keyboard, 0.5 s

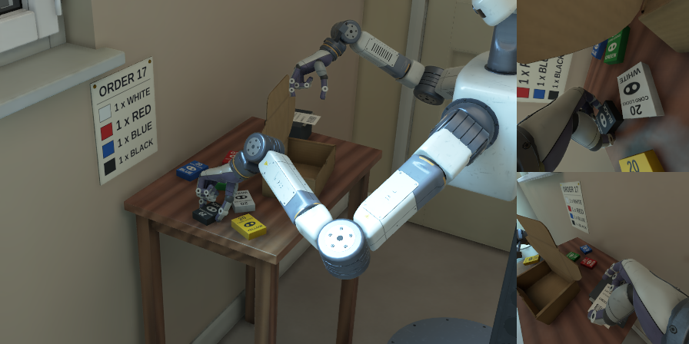R 153 775 1882, -3 77 -63, -100 -1 4, 46, tips 15 5 124, 15 88 125, 6 44 74, -10 40 66, -22 39 59. L -99 913 1472, -34 89 -30, 67 0 -75, 30, tips 15 -15 124, 15 -76 125, 6 -44 71, -10 -40 63, -21 -39 57. Base. Camera 927, 1 48 88, 100 -2 0

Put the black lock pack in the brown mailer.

L> d52 r49 s25 k2 e6 l2 x15 thumb 0 -3 0 index 1 3 -1 middle 0 0 -5 ring 0 0 -5 little 0 -1 -2
